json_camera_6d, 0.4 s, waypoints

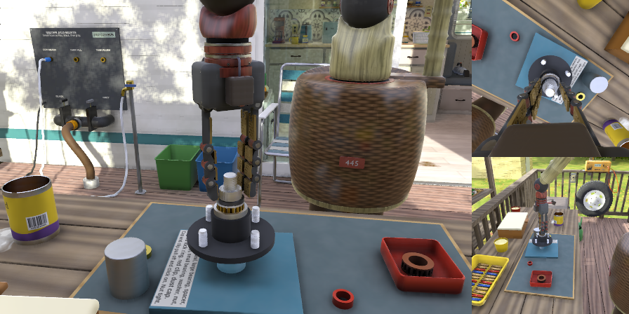R -9 39 574, 1 94 34, -91 15 -39, 42. Camera 400, -1 -94 -34
{"arm": {"position": [-0.009, 0.039, 0.574], "rotation": [0.418, 0.304, -0.856, -0.908, 0.147, -0.392], "gripper": 0.042}}

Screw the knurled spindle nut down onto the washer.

{"arm": {"position": [-0.009, 0.039, 0.574], "rotation": [0.418, 0.304, -0.856, -0.908, 0.147, -0.391], "gripper": 0.022}}
